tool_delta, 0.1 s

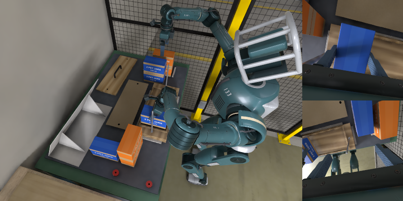R 89 623 873, 0 100 0, 28 0 96, 110. L 22 827 546, -33 94 10, 28 0 96, 74. Base. Camera 985, 1 79 61, 100 -1 0

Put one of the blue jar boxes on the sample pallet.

L495500511500500500498 B500500500
